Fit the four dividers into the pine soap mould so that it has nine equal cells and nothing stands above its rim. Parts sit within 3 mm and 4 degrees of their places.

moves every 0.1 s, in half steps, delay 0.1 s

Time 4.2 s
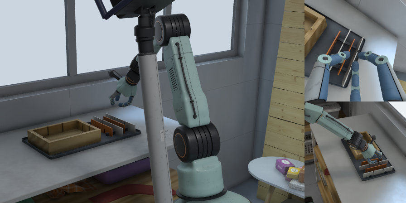C517 R463642715458577549576500565011t500481644i509506643m491505643e515550615

Rt500512495i489493493m512493493
Rt500498502i508504504m492504504
hold
R502510505498500499500t500489504i512508505m488509505
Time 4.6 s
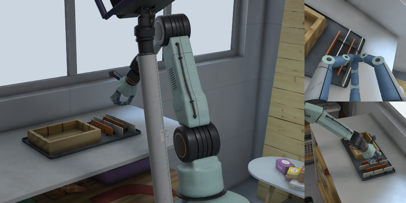C517 R463642715458577549576500565006t500486644i509504644m491504644e515550615

R503528514493500495500
R503546525490500492500
R504560534488500491500t500499500m498501500
R505558532488498491500i501501500
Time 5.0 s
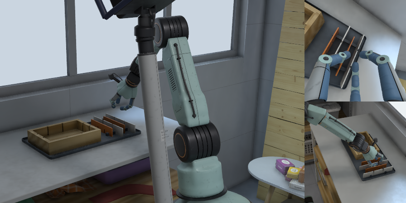C517 R464649719461581544576500565027t500478647i519510647m482511647e513555623

R503546525492498493500
R503528514495500496500
hold
R500502500
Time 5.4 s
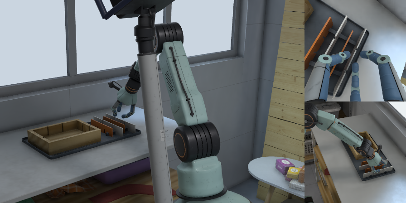C517 R465658724464585539575501566028t500478646i519511647m481511647e511559629

hold
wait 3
R500498500
hold
hold
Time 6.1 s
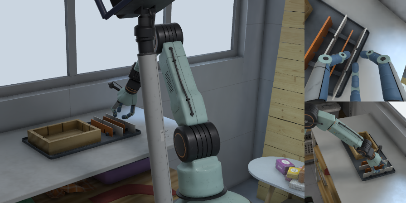C517 R465658723464585539575501566028t500478646i519511647m481511647e511559629

hold
R500508500498500499500t500502499i496498498m503498498
R500518500t500509496i487493494m512493494
R500524500t500503499i495498498m504497498
R502526501t500509496i488493494m512493494
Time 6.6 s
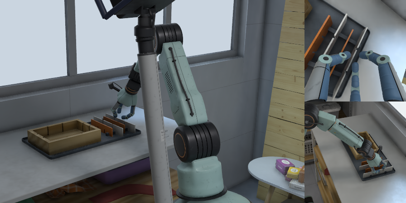C517 R465660723465585539575501566015t500483644i512507644m487508644e510560631

R502522501t500498502i505503503m496502503
R500516500t500503499i496498499m504498499
R498510499t500504499i495497498m505497498
R500506500t500497502i505503503m495503503
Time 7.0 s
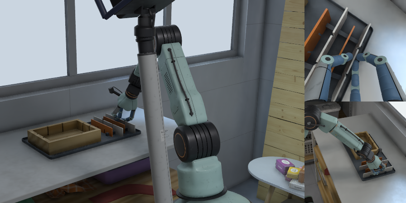C517 R465665723465585539575501566006t500486644i508505643m492505643e510562632

Ri508504504m492504504
R500502500t500494503i509505504m490505504
Rt500498501i504502501m496502501
hold
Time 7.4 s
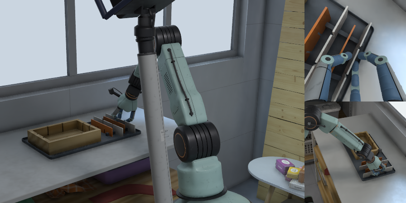C517 R465665723465585539575501566021t500481647i516509647m484509646e510562632

Rt500505500i496497500m504498500
Ri496498500
Rt500505500i496498500m504498500
Rt500505500i495497500m504498500
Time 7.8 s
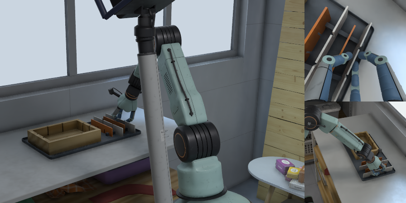C517 R465665724465585539575501566014t500485647i513508647m486508647e510562632

Rt500505500m504498500
Rt500505500i495497500m504497500
Rt500500499i495497500m505497500
Ri494496499m500500499
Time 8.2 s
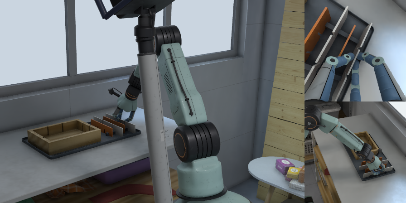C517 R465665723465585539575501566007t500489648i510506648m490506647e510562632

Rt500507497i493495496m506496497
Rt500518491i484490487m517490488
Rt500526485i475484478m527484479
Rt500527482i472481474m528482475
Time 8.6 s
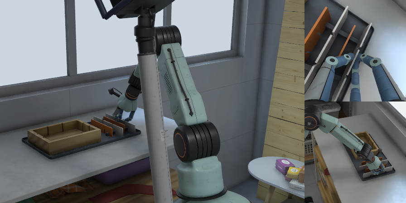C517 R465665723465585539575501566001t500490646i505505646m494505645e510562632

hold
R500496500i473481475
R500488500m526482476
R500476500
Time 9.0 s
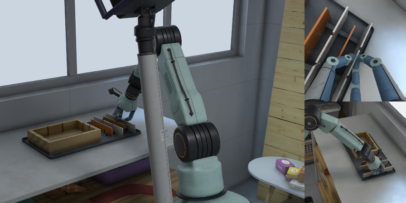C517 R465664723465585539575501566000t500491646i505505646m495505645e510561632

R500464500
R500444500
R497428497500498500500i474481475m525481476
R480424484500484500500
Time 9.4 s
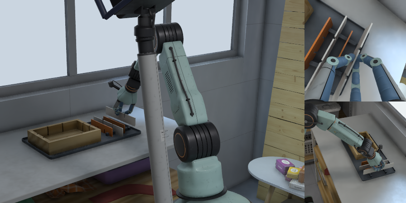C517 R465652723464585539575501566000t500491646i505505646m494505645e512558627

R460436470501468498500
R441462459499456497500
R432488453499450497500
R431500451500446500500
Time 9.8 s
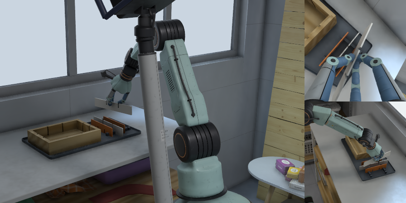C517 R453644714456586526552500586000t500491646i505505646m494505645e511556624

R431500451500446500500i474480475m525480476
R429500450500446500500
R429502450498446499500
R429500450498446499500
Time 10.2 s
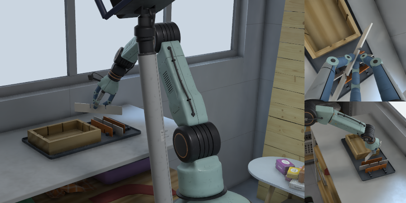C517 R437644703450586507513500599000t500491646i505505646m494505645e506559627

R431500451500446500500
R429500450500446500500
R429500450501446498500i475480476
R427500449501446498500m524479477
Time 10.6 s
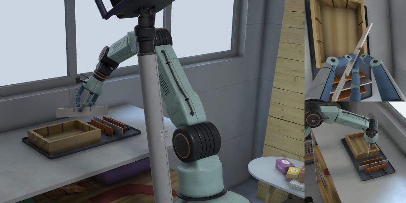C517 R420644690454587484467500594000t500491646i505505646m494505645e499566631

R429500450498448499500
R433502451498450499500
R441504459500456500500i472482474m527483476
R463518473500472500500
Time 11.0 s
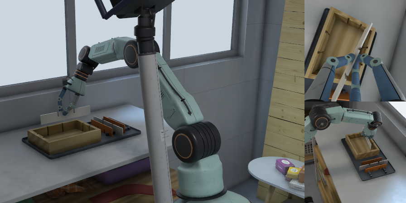C517 R407644680463588469437500577000t500491646i505505646m495505645e488576634

R483530487500488500500
R495522496499496502500
hold
hold
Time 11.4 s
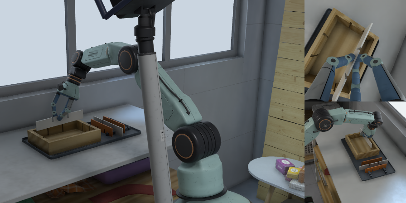C517 R406648679463587468434500575000t500491646i505505646m495505645e486579635

hold
R501504503499500497500
R503510503500500496500
R501510503
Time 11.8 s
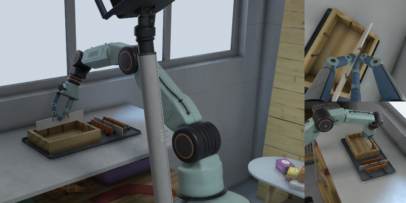C517 R406649679465588467434502575000t500491646i505505646m495505645e485580636

R500510500
R500510500
R500512500
R498510499
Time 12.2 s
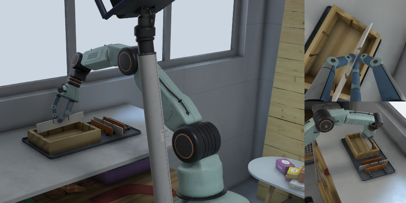C517 R406652679465588467434502575000t500491646i505505646m495505645e485580636

R499508497
R499506497
R498504499499500502500
R500506500497500503500
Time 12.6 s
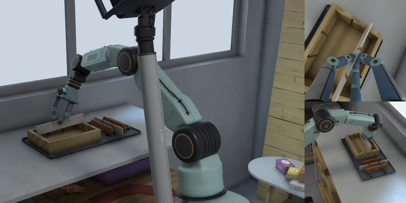C517 R406653679464587467434502575000t500491646i505505646m495505645e485581636

R502508501497500503500
R502512501497500503500
R501514503497500503500
R501520503
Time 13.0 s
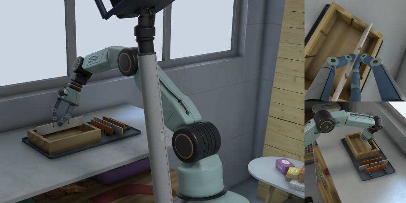C517 R406655679463586465434502575000t500491646i505505646m495505645e485582638

R502524501499500502500
R502526501
R502526501
R500522500
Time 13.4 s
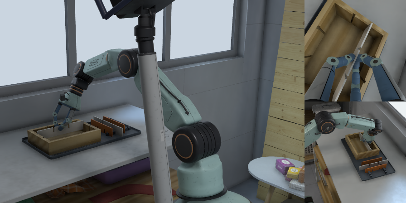C517 R406661679462585465434502575000t500491646i505505646m495505645e484583639

R500512500
R500506500
hold
hold
Rt500513493i484489489m515490490
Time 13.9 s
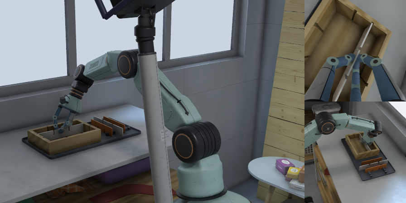C517 R406662679462585465434502575000t500491646i505505646m494505645e484584639

Rt500499500i499500500m501500500
R500502500t500498500i502501500m498501500
Rt500496500i503502500m497502500
Rt500492500i508504500m493503500
Rt500491500i509503500m493502501
Rt500495500m493502501
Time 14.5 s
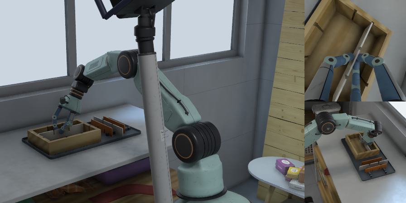C517 R406663679462585465434502575015t500482646i512509646m488509646e484584639

Rt500499500
R500486500
R500462500m499500500
R511450506500510500500
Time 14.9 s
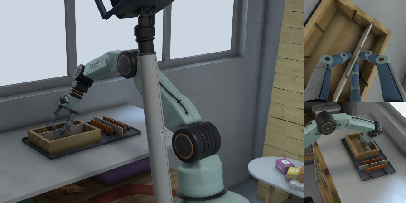C517 R406661679462585465434502575021t500481646i516510646m485510647e485582638

R529454519499528497500
R544470530500542496500
R551488534500548496500
R554496538500552496500
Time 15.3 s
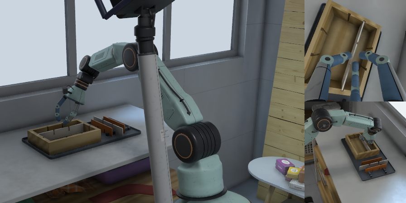C517 R414652685456586476458503591021t500481647i516510646m484509646e492572634

R554500538500554494500
R556500538500554494500
R555500536500552494500
R555500536500552494500
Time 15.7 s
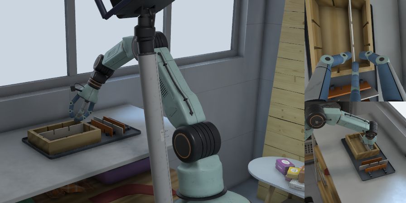C517 R425652693453588492492504600021t500481647i516510646m484509646e500564630

R552498537500554496500
R552498537500554496500
R552500537500554494500
R552500537500552494500
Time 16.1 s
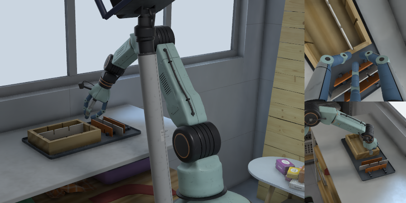C517 R437652701457589511533505594021t500481647i516510646m484509646e504560626

R552500537500552494500
R551502536500552494500
R546506532500548496500
R534516523500536496500
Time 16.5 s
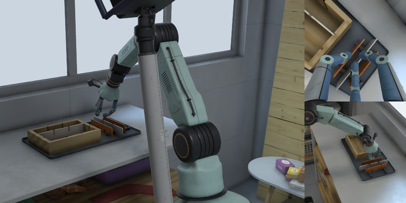C517 R448653710468591526567503574021t500481647i516510646m484509646e506558625

R517532513501518496500
R505532504
R500516500
R500502500500500500500
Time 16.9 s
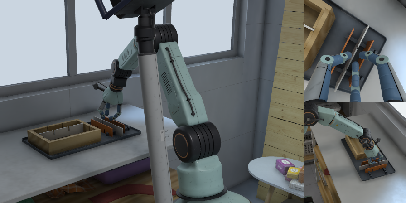C517 R452658713473592530575501566021t500481647i516510646m484509646e505560627

hold
hold
R501510498
R501520498
